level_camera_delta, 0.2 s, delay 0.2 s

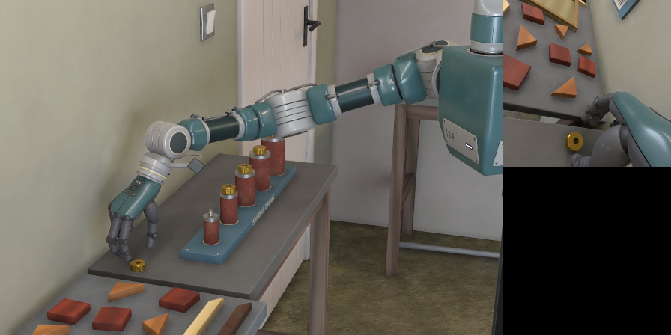R -226 706 1496, 0 100 0, -67 0 -74, 50, tips 15 15 124, 24 79 125, 6 80 125, -10 41 66, -21 39 59. Base. Camera 752, 0 34 94, 100 0 0

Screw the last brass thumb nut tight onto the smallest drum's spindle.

R499504500500499500497t500503500i500497500m500498500r500500499l499500499 B500500500
